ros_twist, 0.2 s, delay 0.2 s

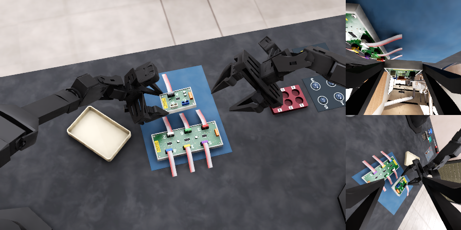R 302 -62 235, 3 70 -71, 35 66 66, 66. L 393 65 69, 6 -78 -62, 99 12 -5, 59. Camera -100 137 959, 45 -9 -89, -12 -99 4

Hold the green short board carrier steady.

right_twist: {linear: {x: 0.029, y: 0.071, z: 0.010}, angular: {x: 0.12, y: -0.33, z: 0.37}}
right_gripper: {position: 0.066}
left_twist: {linear: {x: -0.169, y: -0.016, z: 0.106}, angular: {x: -0.90, y: -0.18, z: -0.06}}
left_gripper: {position: 0.055}
